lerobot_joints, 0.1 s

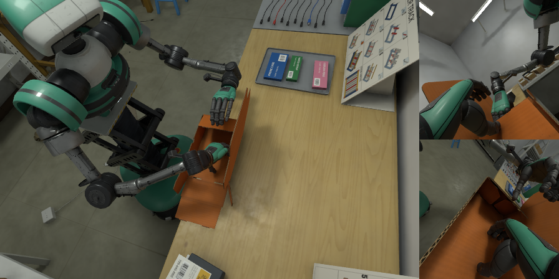R joints 39 29 -30 94 67 -78 -57, 516 -102 18, 15 0 -99, 9 100 1, 65, tips 14 6 124, 21 87 125, 4 87 125, -12 87 121, -28 89 109. L joints 33 21 -22 89 113 -66 -78, 500 -1 141, 9 -81 -58, 1 59 -81, 62, tips 14 -10 125, 21 -87 125, 4 -86 125, -12 -87 122, -28 -89 109. Torso joints 231. Base. Camera 744 -468 889, -29 44 -85, 94 31 -15
{"right_j1.pos": 39.0, "right_j2.pos": 29.2, "right_j3.pos": -30.3, "right_j4.pos": 94.3, "right_j5.pos": 66.8, "right_j6.pos": -78.4, "right_j7.pos": -56.7, "right_grip.pos": 68, "right_thumb_x.pos": 14.3, "right_thumb_y.pos": 6.5, "right_thumb_z.pos": 124.3, "right_index_x.pos": 21.1, "right_index_y.pos": 86.7, "right_index_z.pos": 125.1, "right_middle_x.pos": 4.1, "right_middle_y.pos": 86.6, "right_middle_z.pos": 124.8, "right_ring_x.pos": -12.4, "right_ring_y.pos": 87.4, "right_ring_z.pos": 121.4, "right_little_x.pos": -27.6, "right_little_y.pos": 88.8, "right_little_z.pos": 109.0, "left_j1.pos": 33.1, "left_j2.pos": 21.3, "left_j3.pos": -21.6, "left_j4.pos": 89.0, "left_j5.pos": 113.2, "left_j6.pos": -66.4, "left_j7.pos": -77.5, "left_grip.pos": 64, "left_thumb_x.pos": 14.2, "left_thumb_y.pos": -9.7, "left_thumb_z.pos": 124.7, "left_index_x.pos": 20.7, "left_index_y.pos": -86.7, "left_index_z.pos": 124.9, "left_middle_x.pos": 3.7, "left_middle_y.pos": -86.4, "left_middle_z.pos": 125.3, "left_ring_x.pos": -12.2, "left_ring_y.pos": -86.5, "left_ring_z.pos": 121.8, "left_little_x.pos": -27.8, "left_little_y.pos": -89.3, "left_little_z.pos": 109.2, "t1.pos": 231.3, "forward.pos": 0.0, "left.pos": 0.0, "turn_left.pos": 0.0}

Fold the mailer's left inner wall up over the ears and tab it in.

{"right_j1.pos": 38.7, "right_j2.pos": 28.9, "right_j3.pos": -30.9, "right_j4.pos": 92.9, "right_j5.pos": 66.4, "right_j6.pos": -77.9, "right_j7.pos": -57.6, "right_grip.pos": 69, "right_thumb_x.pos": 13.8, "right_thumb_y.pos": 6.9, "right_thumb_z.pos": 124.3, "right_index_x.pos": 23.0, "right_index_y.pos": 91.2, "right_index_z.pos": 125.0, "right_middle_x.pos": 4.1, "right_middle_y.pos": 86.7, "right_middle_z.pos": 124.8, "right_ring_x.pos": -12.4, "right_ring_y.pos": 87.4, "right_ring_z.pos": 121.4, "right_little_x.pos": -27.6, "right_little_y.pos": 88.7, "right_little_z.pos": 109.0, "left_j1.pos": 33.5, "left_j2.pos": 22.0, "left_j3.pos": -20.8, "left_j4.pos": 89.0, "left_j5.pos": 113.9, "left_j6.pos": -67.2, "left_j7.pos": -77.0, "left_grip.pos": 53, "left_thumb_x.pos": 15.3, "left_thumb_y.pos": -16.2, "left_thumb_z.pos": 124.2, "left_index_x.pos": 20.7, "left_index_y.pos": -78.7, "left_index_z.pos": 124.9, "left_middle_x.pos": 3.7, "left_middle_y.pos": -79.4, "left_middle_z.pos": 125.3, "left_ring_x.pos": -12.2, "left_ring_y.pos": -80.0, "left_ring_z.pos": 121.8, "left_little_x.pos": -27.8, "left_little_y.pos": -83.8, "left_little_z.pos": 109.2, "t1.pos": 230.6, "forward.pos": 0.0, "left.pos": 0.0, "turn_left.pos": 0.0}
